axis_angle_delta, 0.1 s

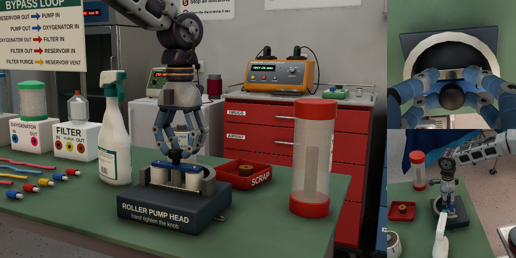R 673 -222 139, -1 0 -100, -5 -100 0, 28, tips 18 -22 147, 18 22 146, -18 23 147, -18 -23 147. Base. Camera -42 -624 352, 87 45 -20, 46 -89 0

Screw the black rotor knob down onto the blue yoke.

position: -0.3 -0.9 0.0; rotation: -0.01 -0.01 -1.00 31.5; gripper: 2.8; thumb: 0.0 0.0 0.0; index: 0.0 0.0 0.0; middle: 0.0 -0.5 -0.1; ring: 0.0 0.5 -0.1
base: 0.0 0.0 0.0
